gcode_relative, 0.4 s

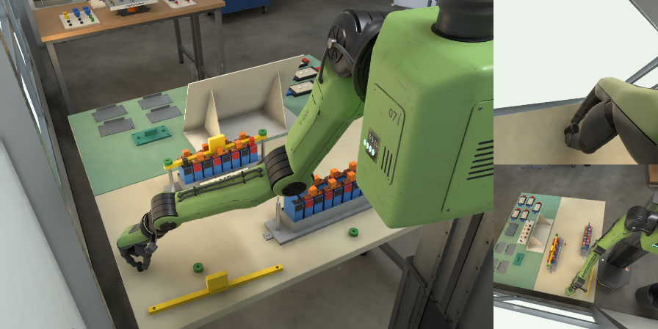R 515 -379 22, 0 0 -100, 84 -54 0, 6, tips 15 31 124, 15 61 125, 6 43 74, -10 40 66. Base. Camera 390 410 879, -16 -78 -60, -97 24 -4

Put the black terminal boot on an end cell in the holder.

G91 G1 X0.0 Y0.0 Z0.0 A0.0 B0.0 C0.0 S0.0
M100 (thumb) 1.0 8.3 -2.7
M100 (index) 2.0 -8.7 -3.5
M100 (middle) 0.2 -0.3 -2.5
M100 (ring) 0.0 0.0 -2.7
